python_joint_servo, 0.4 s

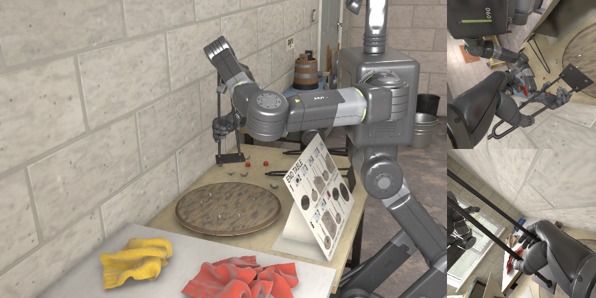R joints 16 23 -1 93 110 -72 16, 439 -131 299, -35 94 2, 94 35 4, 32, tips 14 16 123, 20 67 123, 5 58 122, -13 66 120, -28 86 109. L joints 89 20 -67 90 121 -75 -118, 421 -84 440, 34 -69 -63, 94 24 25, 77, tips 15 -1 124, 21 -93 125, 4 -93 125, -12 -94 122, -28 -95 107. Torso joints 330. Base. Camera 381 1360 818, 5 -93 -37, -100 -4 -4
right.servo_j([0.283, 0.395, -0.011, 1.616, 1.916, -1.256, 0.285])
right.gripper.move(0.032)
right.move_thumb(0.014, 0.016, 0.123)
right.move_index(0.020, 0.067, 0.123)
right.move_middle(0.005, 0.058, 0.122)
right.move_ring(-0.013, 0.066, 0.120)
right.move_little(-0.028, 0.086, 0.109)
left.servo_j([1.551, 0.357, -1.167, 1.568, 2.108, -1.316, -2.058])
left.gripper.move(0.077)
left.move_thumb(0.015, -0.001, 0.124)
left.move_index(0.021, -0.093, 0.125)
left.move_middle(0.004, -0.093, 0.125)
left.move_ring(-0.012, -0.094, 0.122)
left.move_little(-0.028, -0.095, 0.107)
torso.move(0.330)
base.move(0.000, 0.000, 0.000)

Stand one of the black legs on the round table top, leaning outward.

right.servo_j([0.283, 0.399, -0.013, 1.623, 1.911, -1.254, 0.284])
right.gripper.move(0.016)
right.move_thumb(0.019, 0.053, 0.113)
right.move_index(0.020, 0.050, 0.120)
right.move_ring(-0.012, 0.063, 0.119)
right.move_little(-0.027, 0.082, 0.110)
left.servo_j([1.481, 0.354, -1.144, 1.549, 2.167, -1.283, -2.020])
left.move_ring(-0.012, -0.093, 0.122)
